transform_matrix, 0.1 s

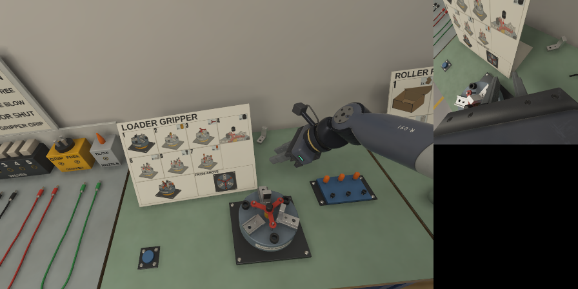R 575 202 192, 34 56 -76, 83 -55 -3, 29. Base. Camera 173 343 683, 69 4 -72, -4 -99 -10
matrix: 0.439 0.832 0.340 0.575 0.618 -0.554 0.558 0.202 0.653 -0.035 -0.757 0.192; gripper: 0.029
base: 0.000 0.000 0.000

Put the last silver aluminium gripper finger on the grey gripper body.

matrix: 0.461 0.817 0.347 0.625 0.605 -0.575 0.551 0.198 0.650 -0.044 -0.759 0.182
